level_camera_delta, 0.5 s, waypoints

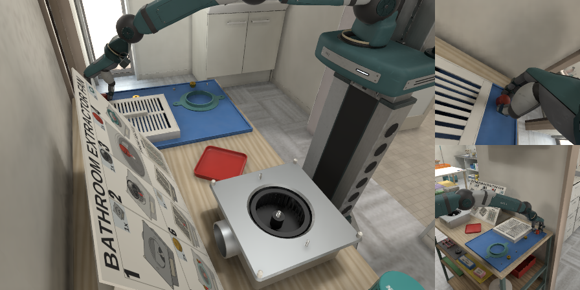R -341 466 782, 0 100 0, -100 0 -6, 20, tips 14 27 125, 22 63 126, 4 63 125. Base. Camera 496, 3 64 77, 100 -5 0

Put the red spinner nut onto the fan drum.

R541451461500494500485t503515496i499490497m500497499 B500500500
